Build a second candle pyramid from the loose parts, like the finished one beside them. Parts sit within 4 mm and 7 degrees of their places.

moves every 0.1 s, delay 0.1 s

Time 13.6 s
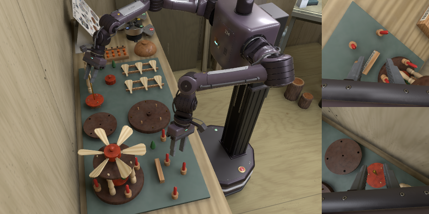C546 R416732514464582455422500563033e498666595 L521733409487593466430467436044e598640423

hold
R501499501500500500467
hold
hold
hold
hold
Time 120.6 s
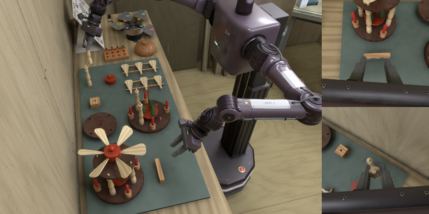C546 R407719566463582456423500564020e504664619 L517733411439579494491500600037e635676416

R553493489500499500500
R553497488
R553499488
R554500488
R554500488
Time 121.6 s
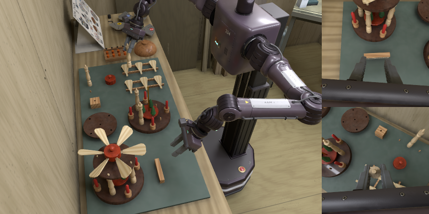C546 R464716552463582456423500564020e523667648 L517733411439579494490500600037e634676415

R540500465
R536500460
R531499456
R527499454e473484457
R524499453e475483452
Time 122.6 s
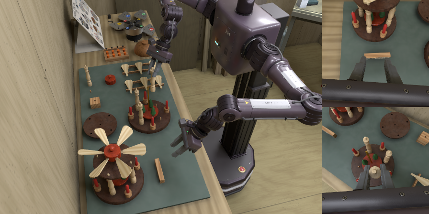C546 R495717503464582456423500564020e503654608 L517733410439579494490500600037e634676415

R521512455
R519521461
R513532475499501500500e500512465
R506540490e498517481
R502536499
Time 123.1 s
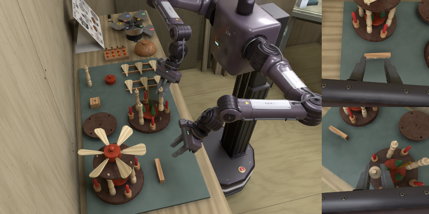C546 R504729483463582457423500564020e501656581 L517733410439579494490500600037e634676415

R501527503
R500514503
hold
R501499501
hold
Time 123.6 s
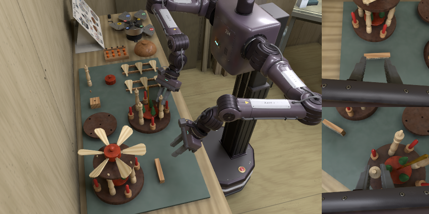C546 R504739483463582456423500564020e500662579 L517733411439579494491500600037e634676415

hold
hold
R500499502
R499499503
R499499502
hold
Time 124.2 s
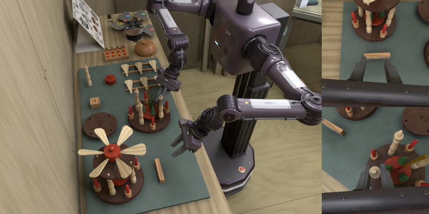C546 R504739483463582456423500564020e500662579 L517733411439579494490500600037e634676415

hold
R501500502
R500504501
R499508500500499501500
R499509500
R500509501
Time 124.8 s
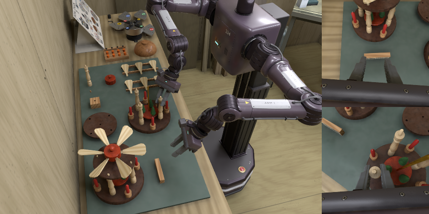C546 R503742483463582456423500564020e500663579 L517733411439579494490500600037e634676415

R501509502
R501507502
R501503501
hold
hold
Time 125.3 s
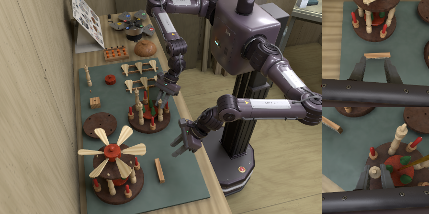C546 R503745482463582456423500564020e500665578 L517733411439579494490500600037e634676415

hold
hold
R500499502500500500514
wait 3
R501500501
hold
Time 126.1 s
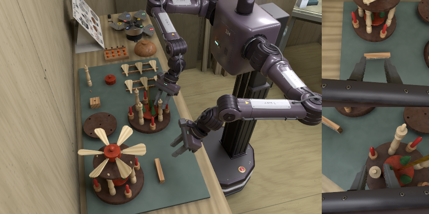C546 R503745483463582456423500564034e500665578 L517733411439579494490500600037e634676415

hold
hold
hold
R502498503
R507493509
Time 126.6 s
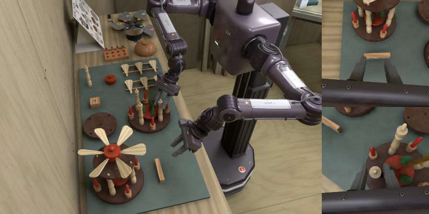C546 R503745482463582456423500564034e500666578 L517733411439579494490500600037e634676415

R511488515499500500506
R512485522
R510485529
R500487538
R487491545
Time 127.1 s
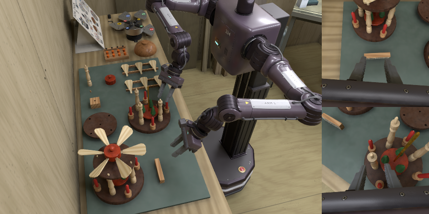C546 R508740492463581455423500564040e499662586 L517733411439579494490500600037e634676415

R476493546e505498557
R470495543
R465496538
R461498535
R458499532
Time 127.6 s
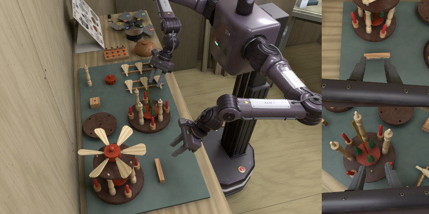C546 R494736514463581455423500564040e503663616 L517732411439579494491500600037e634677415

R456499530
R455499529e513504525
R455499528500500500500
R455499528
R456500528
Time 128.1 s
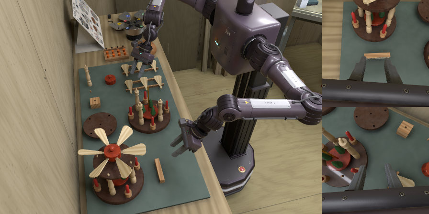C546 R470736530464582455423500563040e510666634 L517733411439579494490500600037e634676415

R456500528500500500500
R455499528
R455499527
R455499526e495499493
R454500524e492496488
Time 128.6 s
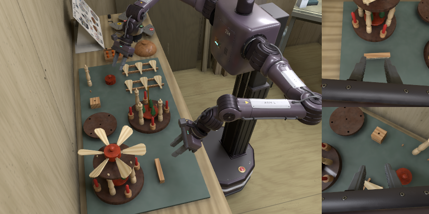C546 R445736545464582455423501563040e513668637 L517733411439579494490500600037e634676415

R453499522
R452499517
R451499512
R452499504
R456498498
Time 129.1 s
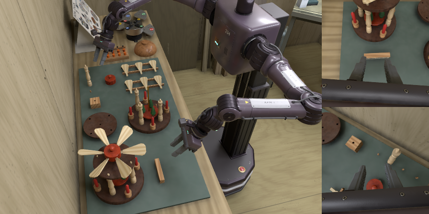C546 R418736555464582455422501563040e506667627 L517733411439579494490500600037e634676416

R465499495
R476499496
R489498499
hold
R501499502
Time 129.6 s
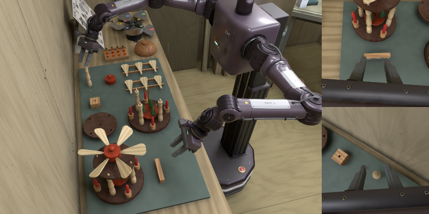C546 R401736553464582455422501563040e499669607 L517733410439579494490500600037e635676416

hold
hold
hold
hold
R503499501
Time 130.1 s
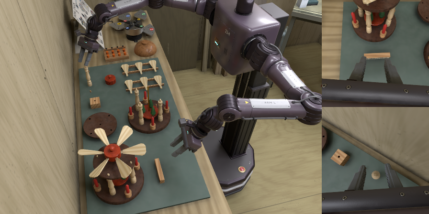C546 R400736553464582455423500563040e499669607 L517733411439579494490500600037e635676416

R504499501
hold
hold
hold
R502508501
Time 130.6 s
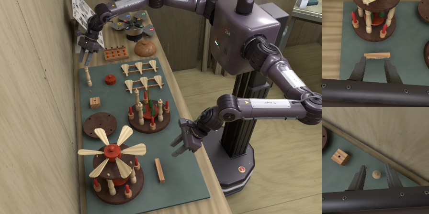C546 R401736553464582455423500563040e500669608 L517733411439579494490500600037e635676416

R502518501
R502525502
R502527501500499500500
R502523501
R502516501500500500500
